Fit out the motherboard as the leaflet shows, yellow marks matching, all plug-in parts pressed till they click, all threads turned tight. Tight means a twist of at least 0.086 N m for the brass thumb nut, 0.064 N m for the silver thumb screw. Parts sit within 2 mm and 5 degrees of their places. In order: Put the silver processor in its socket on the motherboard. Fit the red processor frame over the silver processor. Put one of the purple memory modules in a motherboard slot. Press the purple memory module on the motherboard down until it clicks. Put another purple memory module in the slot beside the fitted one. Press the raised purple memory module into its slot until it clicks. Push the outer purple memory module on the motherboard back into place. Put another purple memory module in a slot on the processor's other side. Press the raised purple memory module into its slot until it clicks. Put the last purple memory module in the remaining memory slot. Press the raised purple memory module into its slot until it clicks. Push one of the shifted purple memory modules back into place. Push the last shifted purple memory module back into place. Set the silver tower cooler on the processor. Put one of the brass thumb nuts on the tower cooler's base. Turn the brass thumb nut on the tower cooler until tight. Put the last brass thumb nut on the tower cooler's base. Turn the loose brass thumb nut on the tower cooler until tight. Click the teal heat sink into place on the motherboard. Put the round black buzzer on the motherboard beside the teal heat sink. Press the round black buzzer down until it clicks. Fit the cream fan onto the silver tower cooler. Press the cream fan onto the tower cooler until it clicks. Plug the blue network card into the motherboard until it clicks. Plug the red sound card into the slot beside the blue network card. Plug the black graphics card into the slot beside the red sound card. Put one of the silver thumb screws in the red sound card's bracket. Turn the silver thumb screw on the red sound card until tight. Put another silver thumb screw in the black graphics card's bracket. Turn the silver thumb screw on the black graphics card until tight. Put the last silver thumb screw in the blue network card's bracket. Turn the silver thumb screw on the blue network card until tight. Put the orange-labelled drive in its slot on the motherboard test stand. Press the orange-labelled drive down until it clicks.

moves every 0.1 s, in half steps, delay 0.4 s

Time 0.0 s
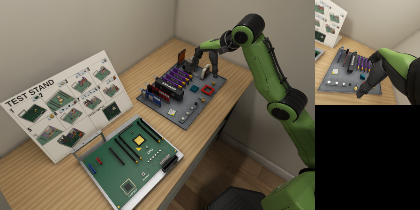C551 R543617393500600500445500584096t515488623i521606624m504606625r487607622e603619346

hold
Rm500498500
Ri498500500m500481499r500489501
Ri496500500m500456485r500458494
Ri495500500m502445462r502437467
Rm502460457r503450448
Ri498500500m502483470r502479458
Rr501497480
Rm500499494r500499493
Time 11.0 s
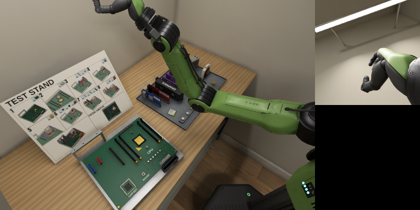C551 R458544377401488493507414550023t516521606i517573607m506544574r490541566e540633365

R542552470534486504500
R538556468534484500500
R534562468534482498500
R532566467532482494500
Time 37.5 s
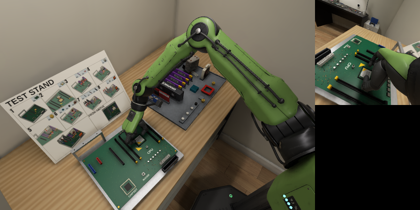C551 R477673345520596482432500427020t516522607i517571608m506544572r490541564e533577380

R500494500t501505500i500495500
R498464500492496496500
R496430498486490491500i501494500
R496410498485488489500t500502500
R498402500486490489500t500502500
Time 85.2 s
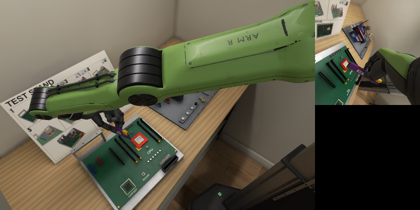C551 R462633332543585470562496579002t514539624i522556625m506556625r489543555e491560315

hold
R500506498510510502500
R502510498522518505500
R504512496526522507500
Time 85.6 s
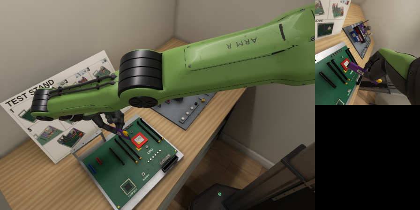C551 R462634332543585470562496579002t514539624i522556625m506556625r489543555e491561315

R506514494526522507500
R506516494528520507500
R506522496528516507500
R504536496525508511500
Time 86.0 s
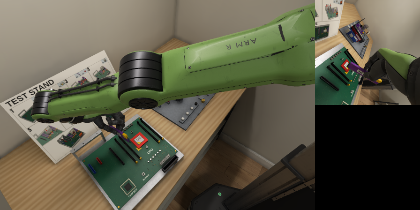C551 R462636332538589475568491572002t514539624i522556625m506556625r489543555e491562314

R506552496523498513500
R506556496517490515500
R504552498513486517500
R502544498509484518500
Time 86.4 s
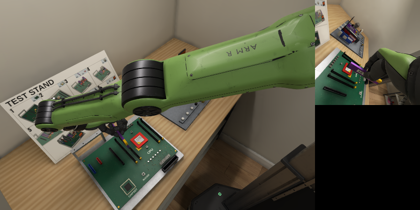C551 R463640332531595489578482560002t514539624i522556625m506556625r489543555e492565312

R504542498509484520500t501519492
R504548496505486522500
R506554496501488520500
R502536498
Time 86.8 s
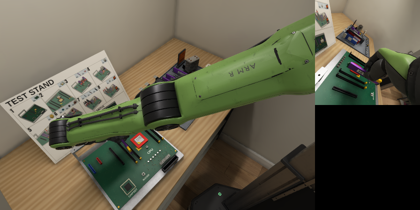C551 R463652332520598503576483563002t514539624i522556625m506556625r489543555e501579312

R500514500500498504500
hold
hold
R500500498500502500500
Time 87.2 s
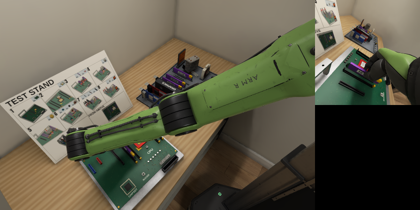C551 R464662332505600507571491570002t514539624i522556625m506556625r489543555e511590315

R500500498500506498500
hold
R500498500
hold
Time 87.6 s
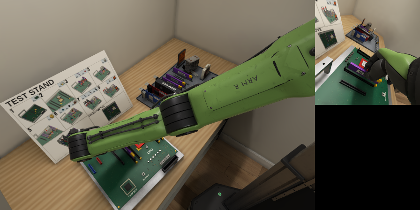C551 R464663332504600507571492570002t514539624i522556625m506556625r489543555e512590315

hold
hold
hold
hold
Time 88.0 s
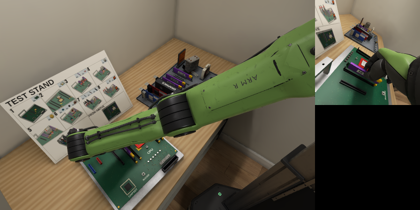C551 R463663332505600507573491568002t514539624i522556625m506556625r489543555e510589314

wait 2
R502504500
R502516500e500516500
R500528500e500532500
R498532500e500536500
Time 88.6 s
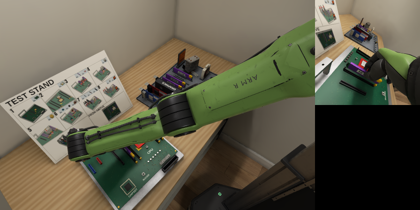C551 R464663332505600507573491568002t514539624i522556625m506556625r489543555e510589314

R500520498e500522500
Re502510498
hold
hold
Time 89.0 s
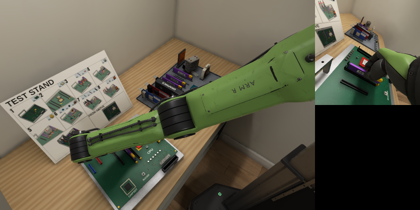C551 R464667332505600507573491568001t514539624i522556625m506556624r489543555e510592314

hold
hold
R504512498
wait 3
R504508498
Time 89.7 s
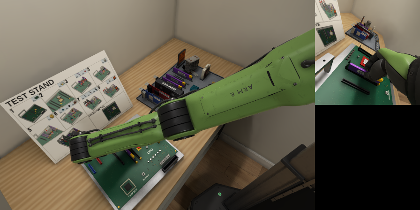C551 R463667332505600507573491568001t514539624i522556625m506556624r489543555e510594315

R504504498500500498500t502514495i499492497m500493497
Rt500505499i500497499m500498499
Rt500499500i500501500m500501500
hold
R502504498
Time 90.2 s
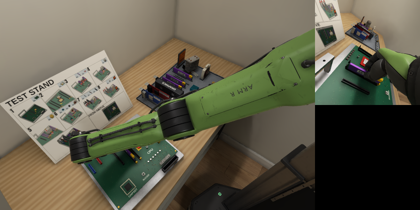C551 R463667332505600507573491568001t514539624i522556625m506556624r489543555e510594315

R502500498
R500494498502498500500m500499500
R500488500t499502500
R500480500502500498500i500499500
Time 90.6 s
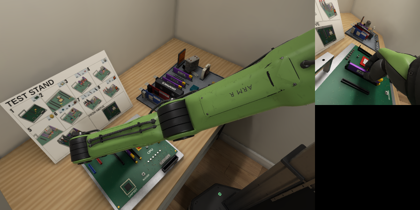C551 R464667332506600507573491568005t514537624i523557625m506558624r489543555e510594314

R496468500499506488500t500503499
R496464500497512482500
R496476500497510486500t501500500m500499500r500499503
R500492500t501497500i501501500r500499505
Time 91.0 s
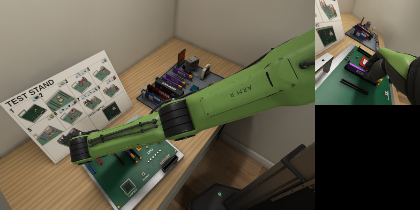C551 R464667332506600508572490569005t514537624i523557625m506558625r489543555e511595315

Rt501497501m500500501r500499505
Rr500499505
Rm500501500r501499505
Rr501499504
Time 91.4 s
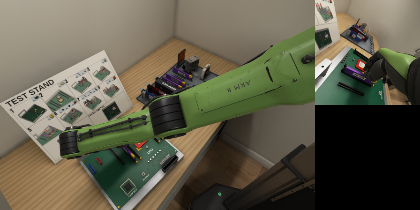C551 R463660332516599505575485564002t514539624i523556625m506556625r489542557e505589313

Rt504501500i501505501m500502500
R500500500t527512496i503525503m501515505r500498508
Rt545529484i504556493m501547505r498507533
Rt543544468i504571476m500573492r495548554
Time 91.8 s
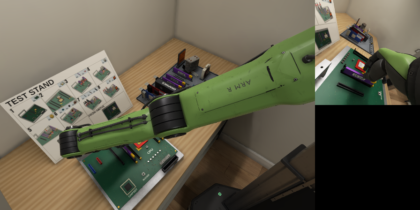C551 R464660332516599505575485564006t515537625i524557625m506557625r490541564e505589313

Rt519550458i500557470m498574474r492593532
Rt495541464i498529479r493590500
Rt490524478i498511490r498552481
Rt494508493i498500501m499503497
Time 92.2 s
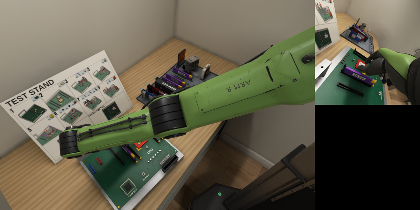C551 R464660332516599505575485564025t553555616i528599625m507590632r490541589e505589313

Rt500493505i493478519m499480513r501495504
Rt495478513i491445530m499432518r503457517
Rt485465513i492419522m501403486r506414498
Rt472457503i497435508m502422458r507416460
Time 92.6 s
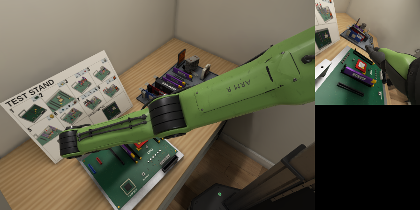C551 R464660332516599505575485564029t559603574i526643598m505650606r482638604e505589313

Rt471463494i500464498m503464457r504451451
Rt479476494r502487469
Rt492491496i500495499m500498493
Rt498497499m500500495r500500494
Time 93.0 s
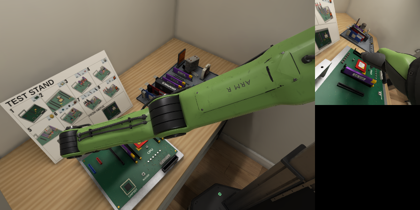C551 R464660332516599505575485564000t551583587i516589628m503579621r486589620e505589313

R506500490502504496500t498498498i501497499
R519500477504514490500t498498499i501497499
R526500465507520486500r500500499
R528498463507520486500t499500500r500500499e478480467
